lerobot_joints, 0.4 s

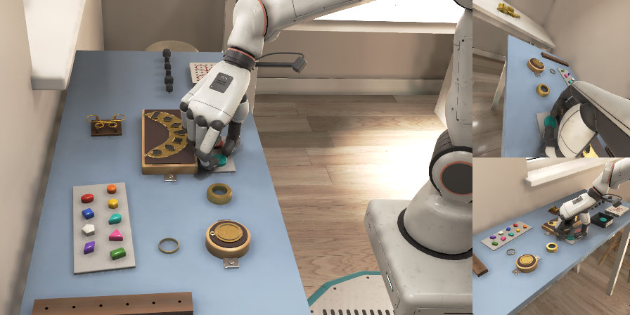R joints 27 6 114 25 74 -125, 528 -76 8, 3 4 -100, 57 82 5, 13, tips 24 41 155, 25 88 157, 9 62 96, -14 57 86, -30 57 78. Torso joints 292. Base. Camera 596 865 684, -9 -81 -57, -100 6 8
{"j1.pos": 27.3, "j2.pos": 5.8, "j3.pos": 113.7, "j4.pos": 24.6, "j5.pos": 74.3, "j6.pos": -125.4, "grip.pos": 9, "thumb_x.pos": 24.2, "thumb_y.pos": 40.9, "thumb_z.pos": 154.9, "index_x.pos": 24.9, "index_y.pos": 88.1, "index_z.pos": 157.2, "middle_x.pos": 8.8, "middle_y.pos": 61.5, "middle_z.pos": 96.5, "ring_x.pos": -14.1, "ring_y.pos": 57.5, "ring_z.pos": 86.2, "little_x.pos": -30.3, "little_y.pos": 57.4, "little_z.pos": 77.6, "t1.pos": 292.1, "forward.pos": 0.0, "left.pos": 0.0, "turn_left.pos": 0.0}

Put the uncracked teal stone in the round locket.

{"j1.pos": 27.3, "j2.pos": 5.5, "j3.pos": 113.5, "j4.pos": 24.3, "j5.pos": 74.7, "j6.pos": -125.2, "grip.pos": 0, "thumb_x.pos": 25.2, "thumb_y.pos": 45.9, "thumb_z.pos": 152.9, "index_x.pos": 25.9, "index_y.pos": 83.1, "index_z.pos": 155.2, "middle_x.pos": 8.8, "middle_y.pos": 63.1, "middle_z.pos": 91.3, "ring_x.pos": -14.0, "ring_y.pos": 59.4, "ring_z.pos": 81.3, "little_x.pos": -30.5, "little_y.pos": 58.8, "little_z.pos": 73.5, "t1.pos": 292.1, "forward.pos": 0.1, "left.pos": -0.1, "turn_left.pos": 0.0}
